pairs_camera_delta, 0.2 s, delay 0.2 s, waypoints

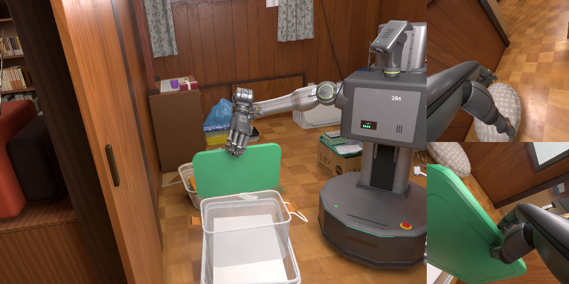R 98 40 1376, -30 92 26, 12 31 -94, 32, tips 18 31 148, 25 80 149, 5 81 149, -15 81 145, -33 84 130. L 623 296 915, 10 91 40, 59 -38 71, 114, tips 18 13 147, 25 -124 148, 5 -125 149, -15 -125 145, -33 -123 122. Camera 1311, -9 -91 -40

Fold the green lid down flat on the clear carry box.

R: position x=+4 y=+72 z=-62 rotation rx=+4.7 ry=-4.0 rz=-10.2 grip=+6 thumb thumb_x=+0 thumb_y=-4 thumb_z=+0 index index_x=+0 index_y=+3 index_z=+0 middle middle_x=+0 middle_y=+3 middle_z=+0 ring ring_x=+0 ring_y=+3 ring_z=+0 little little_x=+0 little_y=+3 little_z=+0 | L: position x=+0 y=-1 z=-1 rotation rx=+0.1 ry=-0.1 rz=+0.1
